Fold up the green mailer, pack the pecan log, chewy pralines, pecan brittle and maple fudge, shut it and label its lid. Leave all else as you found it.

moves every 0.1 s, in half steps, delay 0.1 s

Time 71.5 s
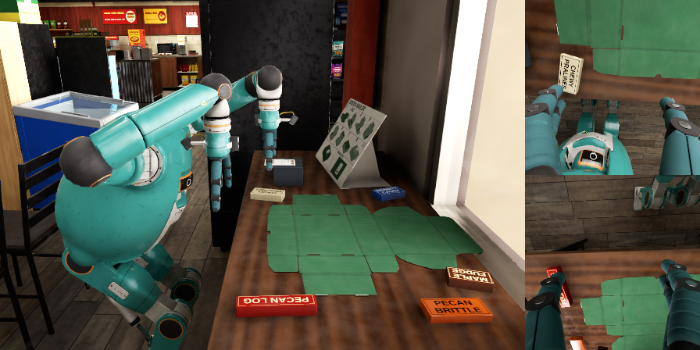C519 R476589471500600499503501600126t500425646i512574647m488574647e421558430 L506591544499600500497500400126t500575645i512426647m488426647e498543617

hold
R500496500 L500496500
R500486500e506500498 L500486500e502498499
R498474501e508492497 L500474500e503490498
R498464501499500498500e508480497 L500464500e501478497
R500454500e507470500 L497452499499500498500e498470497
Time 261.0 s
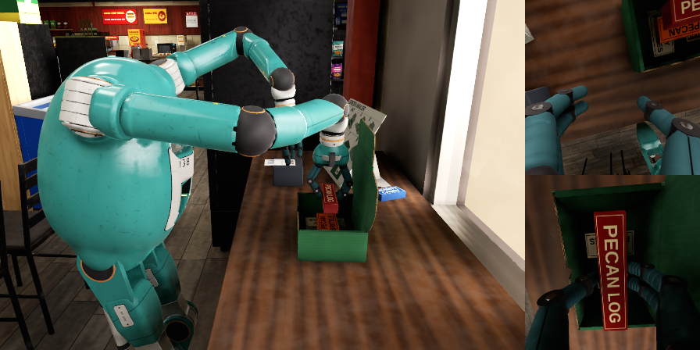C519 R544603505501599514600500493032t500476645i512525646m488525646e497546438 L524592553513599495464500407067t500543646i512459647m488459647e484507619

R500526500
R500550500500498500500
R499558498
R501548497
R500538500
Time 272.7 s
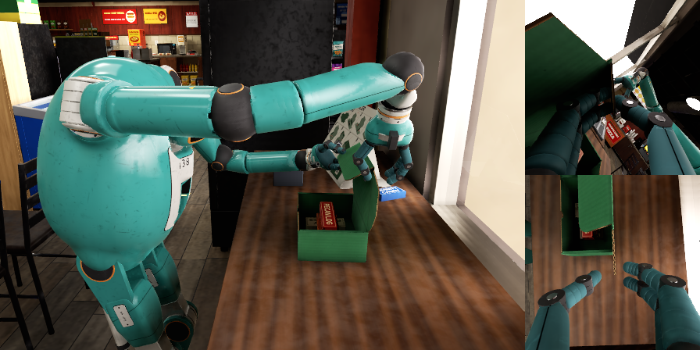C519 R563573456500592539600502496029t500476646i512522646m488522646e491533417 L558582525537466414438422505000t500509645i512493647m488495645e465605595

L500502500
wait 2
L498498501t500488494i500510495m500505498
L496494501t500499500i500501500m500501500
L491486501t500501500i500499500m500498500
L491482501t500502500i500498500m500497500
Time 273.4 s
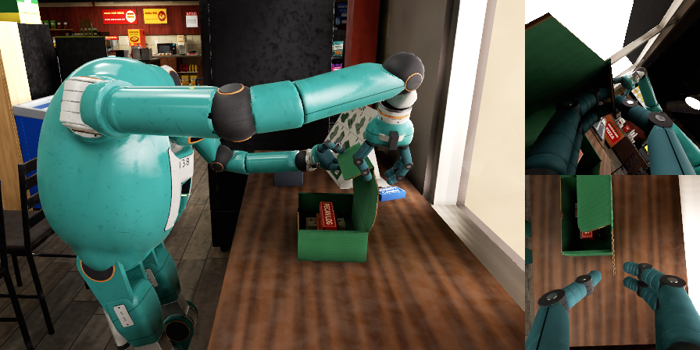C519 R563573456500592539600502496029t500476646i512522646m488522646e491533417 L558582525537465414438422505000t500510646i512492647m488495646e464605595

L491478504t500502499i500497499m500495500e497494521
L491476508t500506499i500492499m500491501e498492523
L495476518t500513499i500485499m500485501
L497478531t500513498i500485499
L498486547t500511498i500490499
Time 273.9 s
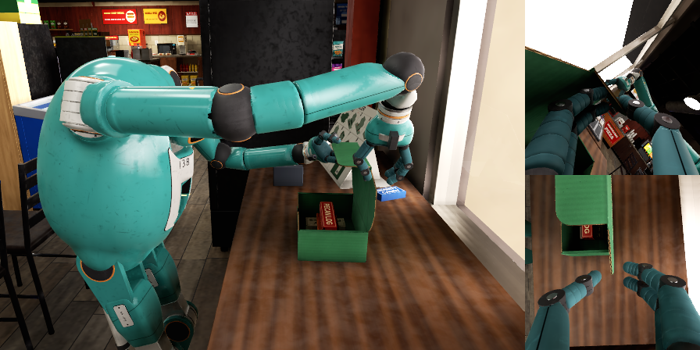C519 R563573456500592539600502496029t500476646i512522646m488522646e491533417 L556576527537466414438422505018t500520646i512483647m488486646e463603600

L497490557502500499500i500498500m500496500
L500486553508500497500t500498500i500502500
L501480545514500495500t500495501i500503501
L501478533524500493500
L498480523532500490500t500497501
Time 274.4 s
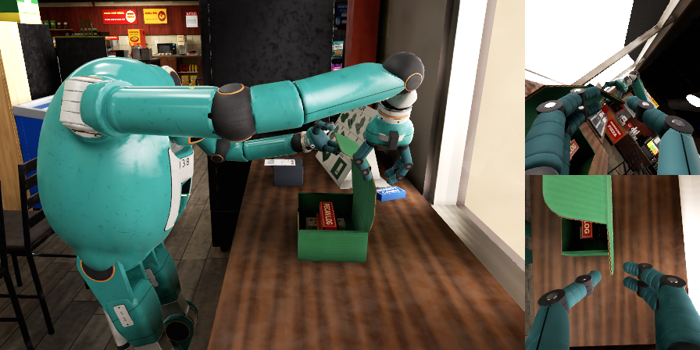C519 R563573456500592539600502496029t500476646i512522646m488522646e491533417 L555571540536470412436423500033t500527645i512476646m488478647e462599609

L493480512534500489500
L489482505534500489500
L488480501535502488500
L493480497535504488500
L504482499535506488500
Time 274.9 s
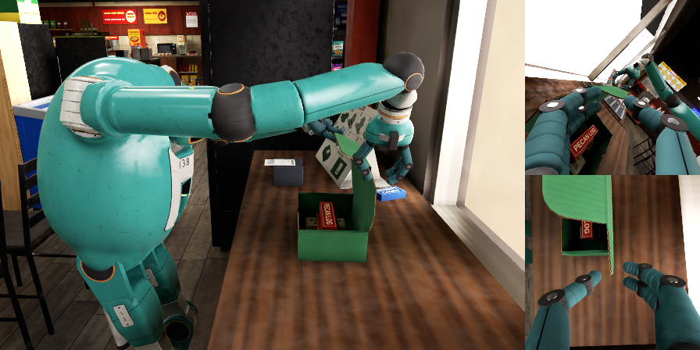C519 R563573456500592539600502496029t500476646i512522646m488522646e491533417 L553567543534495406429433478030t500524646i512477647m488477647e465586623

L512484504535508488500
L519484507534508489500
L520486508534510489500
L521488510534510489500
L523490509534510489500
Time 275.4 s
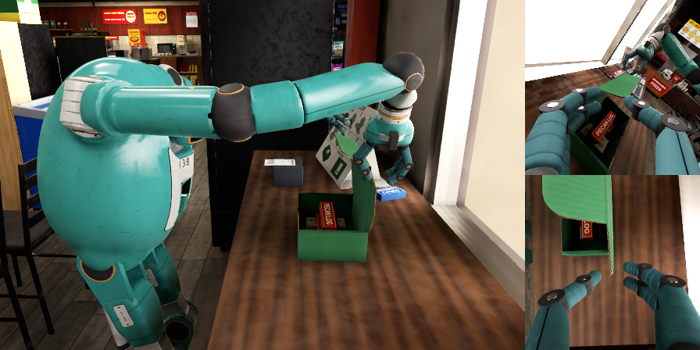C519 R563573456500592539600502496029t500476646i512522646m488522646e491533417 L556563544528522406420451465030t500524646i512477647m488477647e473570627

L522490507534512489500
L520490508532514490500
L521490510532514490500
L523494509532516490500
L522496507532516490500
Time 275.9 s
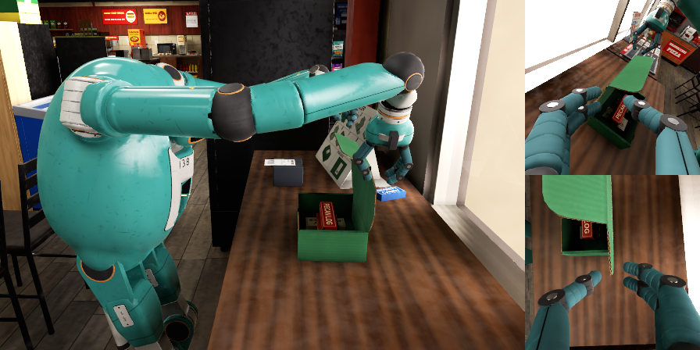C519 R563573456500592539600502496029t500476646i512522646m488522646e491533417 L562561547521547414412470463030t500524646i512477647m488477647e484556623

L522498507530518492500
L522500507530518492500
L519506507532520493500
L515512504532520493500
L511518502530520494500
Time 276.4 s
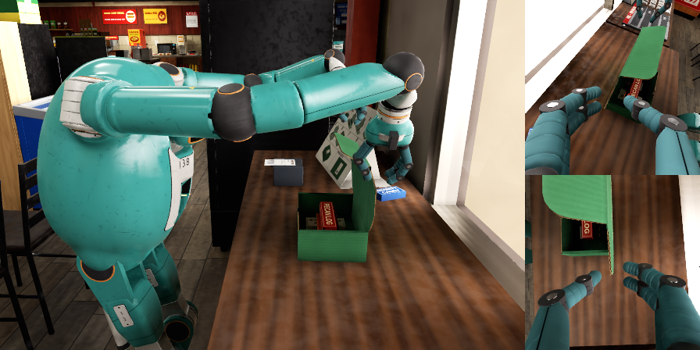C519 R563573456500592539600502496029t500476646i512522646m488522646e491533417 L567562549512569428405488473030t500524646i512477647m488477647e493545614

L508520502528522495500
L506520498529522497500
L506520494529524497500
L503522491528524498500
L500530486523522499500
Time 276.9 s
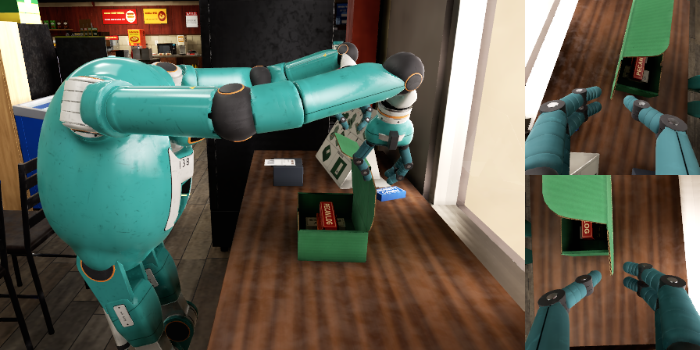C519 R563573456500592539600502496029t500476646i512522646m488522646e491533417 L569567550502585448400497491030t500524646i512477647m488477647e500538603

L499534484521518498500
L501524490513510501500
L501508497504504499500
L500500500
L500500500500500500500
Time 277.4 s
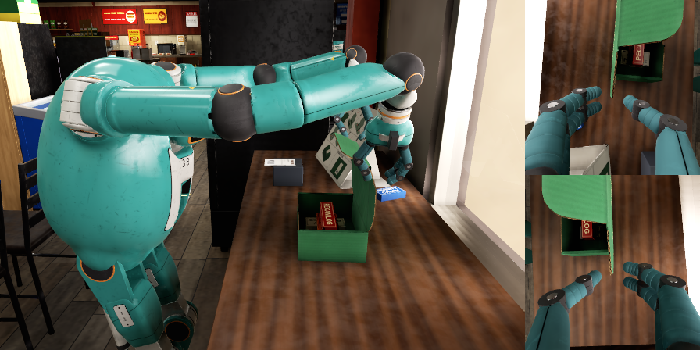C519 R563573456500592539600502496029t500476646i512522646m488522646e491533417 L569573547496592461400498505030t500524646i512477647m488477647e503537595

hold
hold
hold
hold
R493518504500508500500t500505500i500496501m500496501 L501520497499500498500t500495500i500506500m500505500
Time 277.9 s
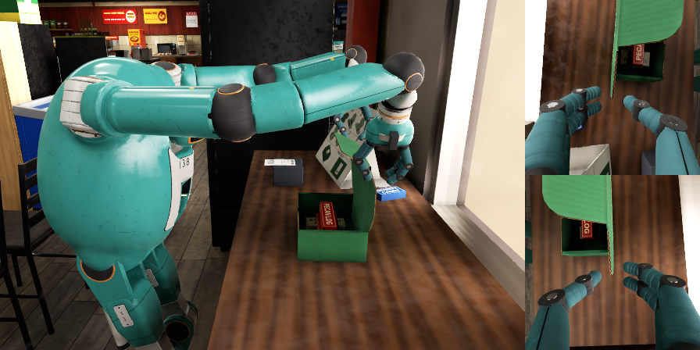C519 R563573456500592539600502496029t500476646i512522646m488522646e491533417 L569573547496592461400498505030t500524646i512477647m488477647e503536595

R488536511501516497500 L498538494499500496500
R491542511t500505500i500495500m500495500 L499544491t500495500i500506500m500505500
R496534512t500503499i500497499m500497499 L499536488t500497499i500503499m500502499
R500534514500502500500t500510496i500492497m500492497 L500534486t500490497i500508498m500507498
R503532515t500505499i500496499m500496499 L500532486t500496499i500503499m500503499
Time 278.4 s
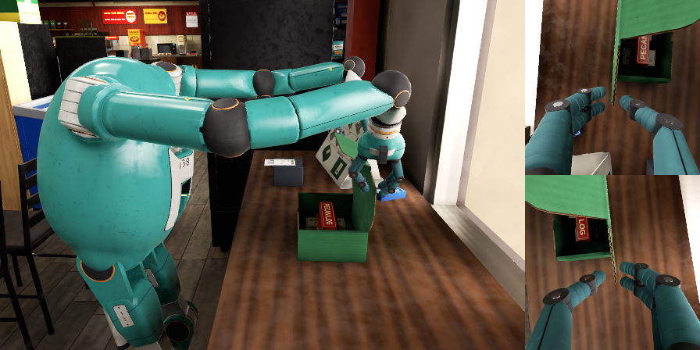C519 R561582459504592539599500489018t500482645i512517646m488517646e488538412 L569582545498592461400500505018t500518645i512483646m488483646e503541597

R502520511t500509497i500492498m500492498 L501518490t500491497i500508498m500507498
Rt500496502i500503501m500503501 Lt500504502i500497501m500498501
Ri500503501m500503501
Rt500499503i500500502m500499502 Lt500501502i500501501m500500502
Rt500503501m500497501 Lt500497501m500503501
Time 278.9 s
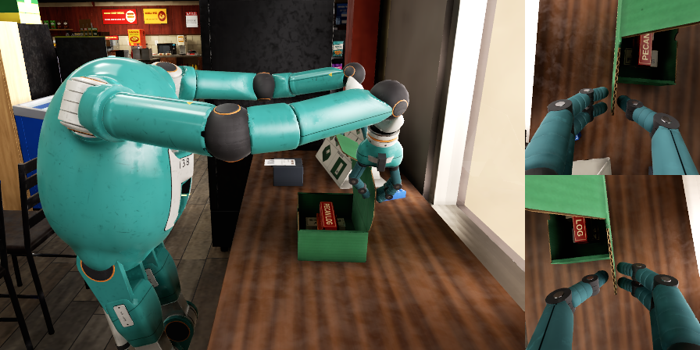C519 R562585460504592539599500488013t500485645i512515646m488515646e489541413 L569586543498592461400500505013t500516645i512486646m488485646e503543596

Ri500496500m500496500 Lt500495500
Rt500506500i500495500m500495500 Lt500495500i500505500m500505500
Rt500505500i500495500m500495500 Lt500495500i500504500m500505500
Rt500505500i500495500m500495500 Lt500495500i500504500m500505500
Rt500501500i500494500m500500499 Lt500499500i500505500m500505500
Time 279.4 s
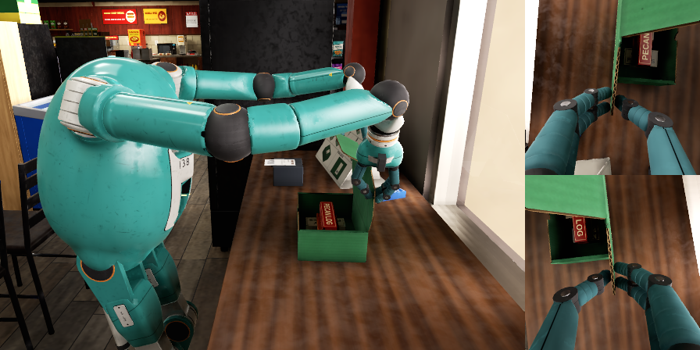C519 R562585460504592539599500488001t500491646i512509647m488510647e489541413 L569586543498592461400500505001t500509646i512492647m488491647e503543596

Rt500508496i500494497m500493497 Lt500495497i500503498m500504498
Rt500517491i500488494m500487494 Lt500486493i500509495m500510495
Rt500523486i500483490m500482491 Lt500478488i500514492m500515492
Lt500477487i500516492m500516492
Lm500517491
Rm500483492
hold
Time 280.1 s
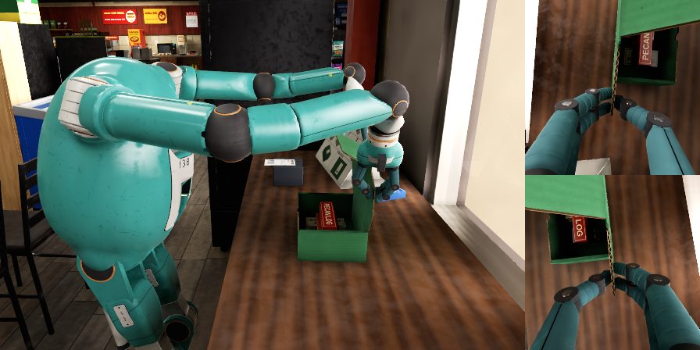C519 R562585460504592539599500488000t500493645i512507646m488508646e489541413 L569586543498592461400500505000t500507645i512493646m488493646e503543596

L498498501
hold
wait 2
R493500500500514500500 L493498500500484500500
R485500503500530500500 L486498500500468500500
R479500505500536500500 L480498499500462500500
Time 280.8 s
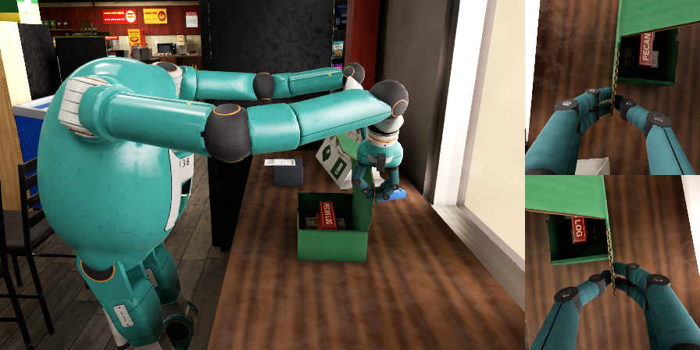C519 R561585460506592539599500484000t500493645i512507646m488508646e488541412 L569586543500592461400500500000t500507645i512494646m488493646e502544598

R480500506500536500500 L479498497500462500500
R483500507500538500500 L481498496500462500500
R484500508501538502500 L483498492498462501500
R483500511501538502500 L482498491498462501500
R485500513500536500500 L483498490500462500500
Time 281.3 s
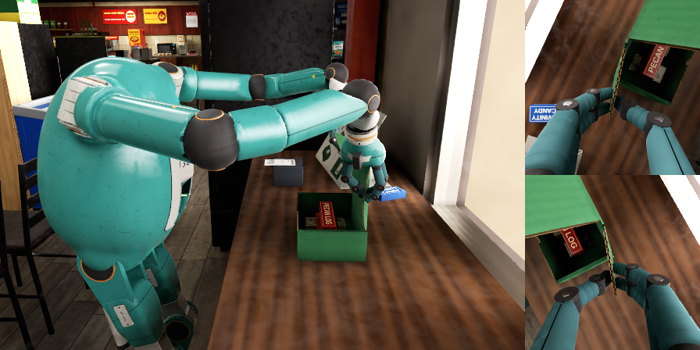C519 R557585461518592534589500455000t500494645i512507646m488509646e482541403 L564586543512592463405500469000t500507645i512494646m488491647e497546608

R485500513500536500500 L482498488500462500500
R486500514501536502500 L483498485498462501500
R487500516503538501500 L484498484498464501500
R488500518502538499500 L487498485500462500500
R489500519500536500500 L487498485499462498500
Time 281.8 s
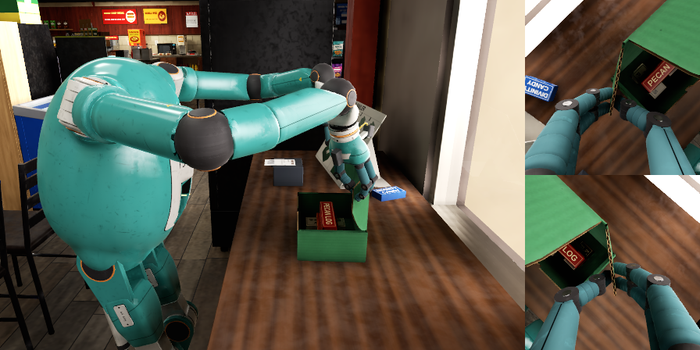C519 R553585464529592526566500425000t500494644i512507646m488509646e480540400 L560586540524592470423499436000t500507645i512494646m488492646e495546611

R490498521500536500500 L488498482499462498500
R490498521500536500500 L488498482498462501500
R492498520500536500500 L489496481498462501500
R495500521500538500500 L491496480500462500500
R496500522500538500500 L493496478500462500500
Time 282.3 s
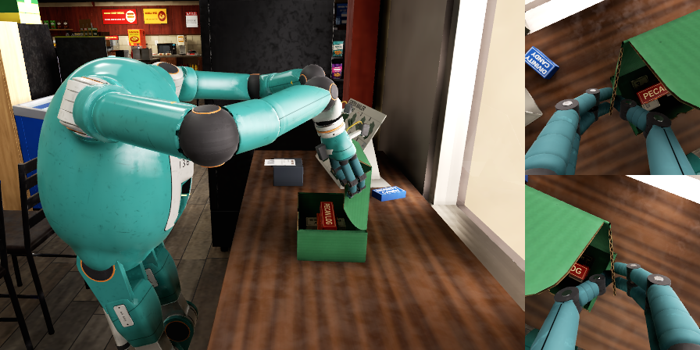C519 R551585468536592514537500407000t500494644i512508646m488508646e482539402 L557586537533592480451499413000t500507645i512494646m488492646e496545609

R496500522500536500500 L494498480500464500500
R496500522500536500500 L495496479500464500500
R498500523500536500500 L498496479500462500500
R500500522500536500500 L498496479500462500500
R501500523500536500500 L500496478500462500500
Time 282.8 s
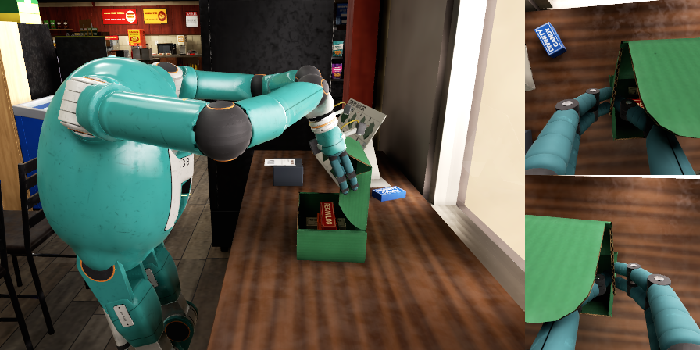C519 R550585473539592501503500400000t500494644i512508646m488508646e487539409 L555586532538592493483500401000t500507645i512494646m488492646e500545602

R499500520499534498500 L498498479501464497500
R489506512498520489500 L489504488499480488500
R477514506497504478500 L476510497499496477500
R468520502497496471500 L468516502499502469500
R465526502497494466500t500520489i500482491m500482492 L465520505498504465500
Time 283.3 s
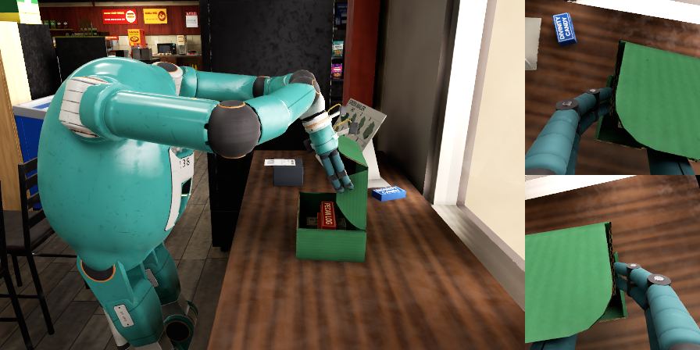C519 R548586476545589492481500402000t500494644i512508646m488508646e489540413 L553587529546589502506499400000t500507645i512493646m488492646e502547598

R466530499495494465500 L466524503500506464500
R468534500495494465500 L469528504500506464500
R470536498494496466500 L471528503500506464500
R474538498495496467500 L473528503499504467500
R483532500495496475500 L482522502499504474500
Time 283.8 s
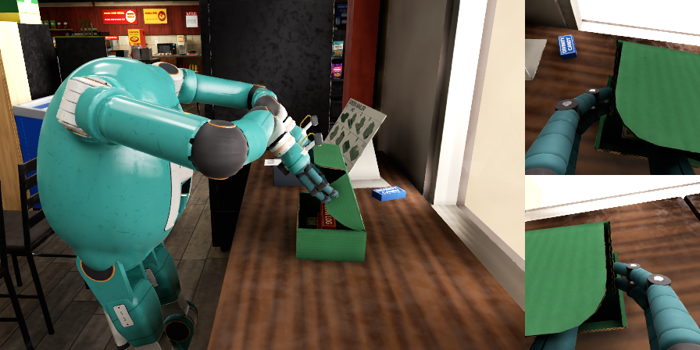C519 R539592476571570492486503401000t500494645i512508646m488508646e484547407 L544594530572569498501497400000t500507645i512493646m488492646e497555606

R490524499496498483500 L490514499500502483500
R494520502497498488500e504494507 L489510488498504487500e515468490
R494518502497498488500e516458513 L488510486499504488500e535402474
R498514497498498489500e518444517 L497506502501502490500t500480489i500518491e536378468
R501510494498498494500e512464511 L501502509501500494500e518422481
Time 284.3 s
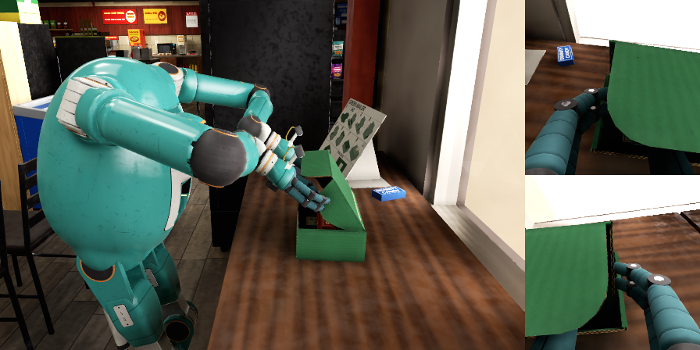C519 R535597477583556492488503401000t500494645i512508646m488508646e485548408 L540598529583556496497496400000t500507645i512491646m488493646e498550605

R502508496 L502500506e506472494
hold
L503496501
hold
hold
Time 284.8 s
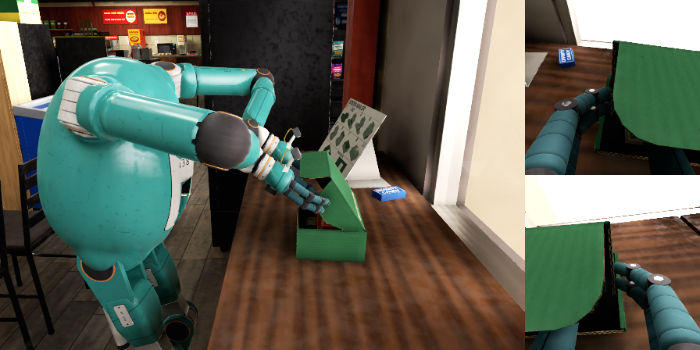C519 R535597477584553493490503401000t500494645i512508646m488508646e486543409 L540599530584554496497497400000t500507645i512493646m488493646e500540602

L502496499
hold
L502496499
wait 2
R508500504500502507500 L506492498499498506500
R511494509502504513500 L509486499498496511500
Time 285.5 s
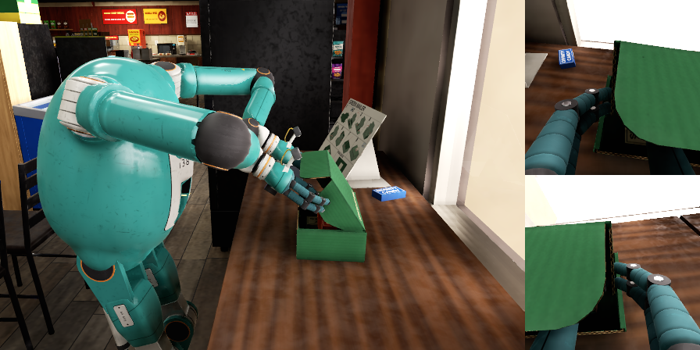C519 R535597476584553493489503401000t500494645i512508646m488508646e486543409 L541598530584554496497497400000t500507645i512493646m488493646e501540602

R508498509502502506500 L503492498
R501510504501500497500i500481490m500484492 L497502499498500497500
R496516501497498492500e504508507 L493508500501502490500e504504495
R497516499496496493500e504500507 L494508502501502490500e504496492
R500512500497496495500e503498505 L496504501501502494500
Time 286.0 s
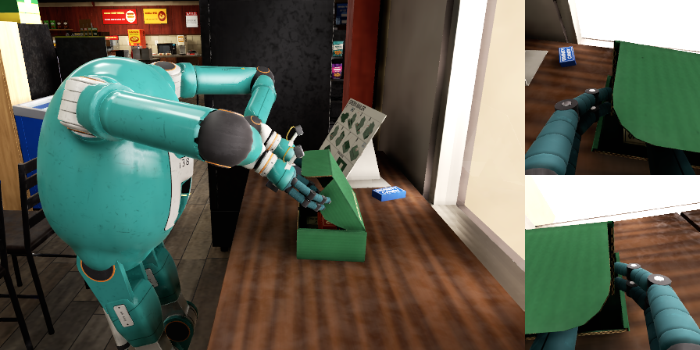C519 R535597478583555492488504401000t500494645i512508646m488507646e487542410 L541598530583555497499496400000t500507645i512493646m488493646e501539602

hold
R503506501
R503506501498500501500
hold
Lt500484492i500514494m500512495
Lt500495497i500505498m500504498
Lt500501500i500499500m500499500
Lt500502500i500498500m500498500
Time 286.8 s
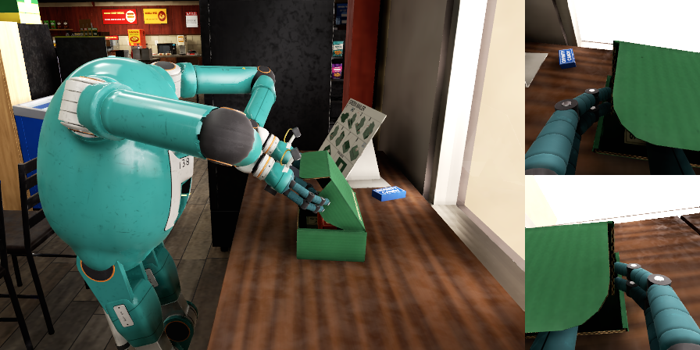C519 R535598477585553493489504401000t500494645i512508646m488507646e487542411 L541599530585553496498496400000t500507645i512492646m488493646e501539601

L502498499t500503500i500497500m500497500
Lt500504499i500497499m500497499
Lt500506500i500495499m500495500
Lm500495500
Li500496500m500496500
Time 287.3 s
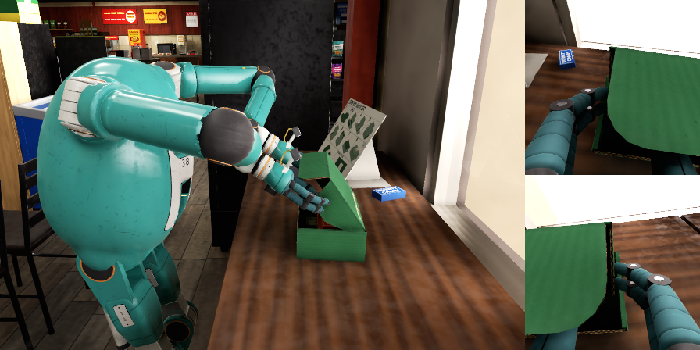C519 R535598478584553493489504401000t500494645i512508646m488507646e487542411 L541598530585553496498496400009t500512645i512486646m488487646e501538601

Li500499501m500497500
Lt500501500
Li500501500m500501500
hold
Li500502499m500503499
hold
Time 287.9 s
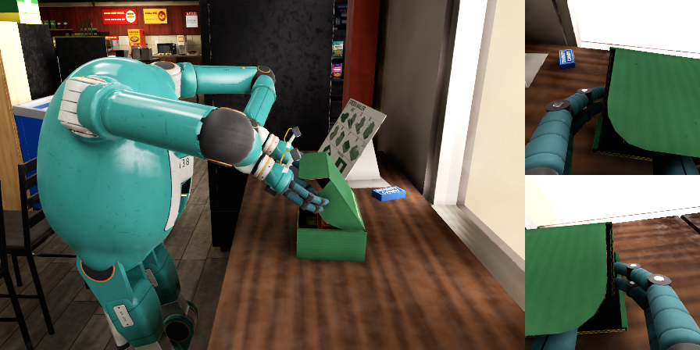C519 R535598478584553493489504401000t500494645i512508646m488507646e487542411 L541598530585553496498496400016t500516645i512483647m488481647e501538601

Lm500503499
Li500502500m500503500
L500502500m500504500
L500504500i500502500e503494493
hold
